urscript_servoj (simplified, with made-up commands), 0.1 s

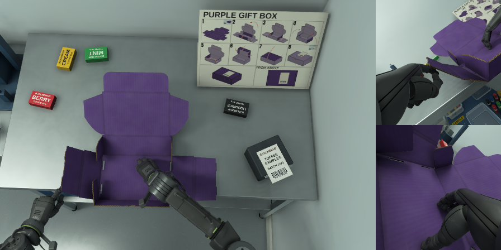R joints 74 28 -77 84 65 -57 17, 606 -34 864, 1 0 -100, 77 64 1, 70, tips 11 -3 104, 18 80 105, 3 79 104, -11 81 102, -23 81 89. L joints 80 78 -91 134 26 -47 80, 496 229 920, 36 -20 -91, -92 6 -38, 0, tips 27 -65 79, 23 -93 102, 5 -33 53, -8 -32 49, -19 -31 46. Torso joints 638. Base. Camera 325 -182 2160, 34 1 -94, 5 -100 1
right: servoj([1.2972, 0.4825, -1.3491, 1.4659, 1.1377, -1.0019, 0.2963])
right: rq_move(34)
right: set_thumb([0.011, -0.003, 0.104])
right: set_index([0.018, 0.080, 0.105])
right: set_middle([0.003, 0.079, 0.104])
right: set_ring([-0.011, 0.081, 0.102])
right: set_little([-0.023, 0.081, 0.089])
left: servoj([1.3909, 1.3587, -1.5903, 2.3318, 0.4605, -0.8246, 1.3892])
left: rq_move(255)
left: set_thumb([0.027, -0.065, 0.079])
left: set_index([0.023, -0.093, 0.102])
left: set_middle([0.005, -0.033, 0.053])
left: set_ring([-0.008, -0.032, 0.049])
left: set_little([-0.019, -0.031, 0.046])
set_torso([0.638])
set_base([0.000, 0.000, 0.0000])

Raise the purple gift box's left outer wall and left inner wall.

right: servoj([1.2841, 0.4778, -1.3565, 1.4504, 1.1383, -0.9933, 0.2873])
right: rq_move(36)
right: set_thumb([0.012, -0.001, 0.105])
right: set_index([0.017, 0.080, 0.106])
right: set_middle([0.003, 0.080, 0.105])
right: set_little([-0.024, 0.081, 0.089])
left: servoj([1.5726, 1.2257, -1.5968, 2.2443, 0.8554, -0.9165, 1.1800])
left: set_index([0.024, -0.093, 0.102])
left: set_ring([-0.008, -0.032, 0.050])
left: set_little([-0.018, -0.031, 0.046])
set_base([0.000, 0.000, -0.0003])
